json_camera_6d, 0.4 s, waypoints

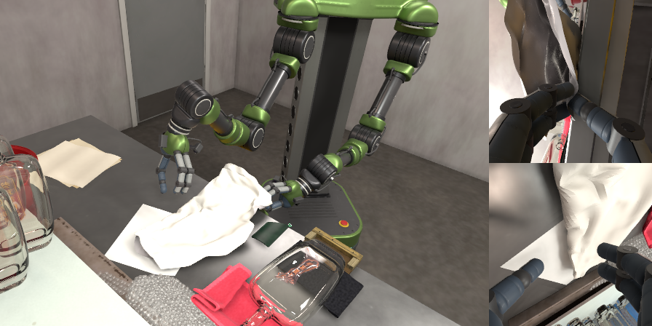R -188 64 917, -5 99 -9, 73 -3 -68, 55, tips 0 -36 145, 12 35 147, -12 35 147. L 47 108 1019, -81 12 -57, -20 86 47, 0, tips 0 6 147, 12 -5 148, -12 -4 148. Camera 1403, 7 -83 -55
{"right": {"position": [-0.188, 0.064, 0.917], "rotation": [0.682, 0.100, 0.724, 0.730, -0.029, -0.683], "gripper": 0.055, "thumb": [0.000, -0.036, 0.145], "index": [0.012, 0.035, 0.147], "middle": [-0.012, 0.035, 0.147]}, "left": {"position": [0.047, 0.108, 1.019], "rotation": [-0.548, -0.492, 0.677, -0.198, 0.862, 0.466], "gripper": 0.000, "thumb": [0.000, 0.006, 0.147], "index": [0.012, -0.005, 0.148], "middle": [-0.012, -0.004, 0.148]}}

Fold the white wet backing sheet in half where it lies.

{"right": {"position": [-0.169, 0.101, 0.902], "rotation": [0.633, -0.136, 0.762, 0.772, 0.185, -0.608], "gripper": 0.049, "thumb": [0.000, -0.034, 0.145], "index": [0.012, 0.033, 0.147], "middle": [-0.012, 0.033, 0.147]}, "left": {"position": [0.047, 0.109, 1.018], "rotation": [-0.548, -0.492, 0.676, -0.199, 0.862, 0.466], "gripper": 0.000, "thumb": [0.000, -0.010, 0.138], "index": [0.012, 0.008, 0.141], "middle": [-0.012, 0.009, 0.141]}}
